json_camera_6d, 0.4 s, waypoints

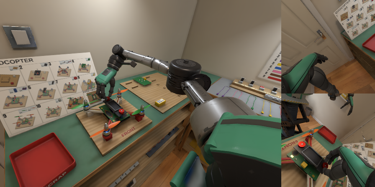R -167 12 578, -10 85 51, -59 37 -72, 16, tips 15 31 124, 24 62 125, 5 62 125, -10 43 56, -22 42 51. L -484 164 58, -11 84 53, 70 44 -56, 96, tips 15 12 123, 21 -106 124, 4 -106 125, -13 -107 122, -28 -104 102. Base. Head -46 26. Camera 1303, 10 -85 -52
{"right": {"position": [-0.167, 0.012, 0.578], "rotation": [0.800, 0.374, -0.470, -0.593, 0.366, -0.717], "gripper": 0.016, "thumb": [0.015, 0.031, 0.124], "index": [0.024, 0.062, 0.125], "middle": [0.005, 0.062, 0.125], "ring": [-0.010, 0.043, 0.056], "little": [-0.022, 0.042, 0.051]}, "left": {"position": [-0.484, 0.164, 0.058], "rotation": [0.702, -0.310, 0.641, 0.703, 0.441, -0.557], "gripper": 0.096, "thumb": [0.015, 0.012, 0.123], "index": [0.021, -0.106, 0.124], "middle": [0.004, -0.106, 0.125], "ring": [-0.013, -0.107, 0.122], "little": [-0.028, -0.104, 0.102]}, "base": [0.000, 0.000, 0.000], "head": [-0.798, 0.456]}

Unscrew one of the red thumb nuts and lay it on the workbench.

{"right": {"position": [-0.166, 0.011, 0.577], "rotation": [0.082, 0.519, -0.851, -0.992, -0.040, -0.120], "gripper": 0.027, "thumb": [0.016, 0.024, 0.124], "index": [0.024, 0.068, 0.125], "middle": [0.006, 0.069, 0.125], "ring": [-0.010, 0.041, 0.058], "little": [-0.022, 0.041, 0.053]}, "left": {"position": [-0.483, 0.164, 0.056], "rotation": [0.697, -0.315, 0.644, 0.710, 0.430, -0.558], "gripper": 0.096, "thumb": [0.015, 0.012, 0.123], "index": [0.021, -0.106, 0.124], "middle": [0.004, -0.106, 0.125], "ring": [-0.013, -0.107, 0.122], "little": [-0.028, -0.104, 0.102]}, "base": [0.000, 0.001, 0.000], "head": [-0.796, 0.455]}
